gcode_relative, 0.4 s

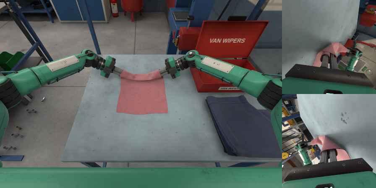R 694 -96 33, -1 85 -52, -26 -50 -82, 6. L 699 103 35, 0 -85 -53, 25 -51 82, 6. Base. Head 0 52. Camera 132 0 572, 61 0 -79, 0 -100 0

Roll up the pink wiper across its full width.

T1 G91 G1 X0.1 Y-11.7 Z7.0 A0.0 B0.0 C0.0 S8.1
T2 G91 G1 X0.3 Y10.9 Z7.2 A0.0 B0.0 C0.0 S8.1
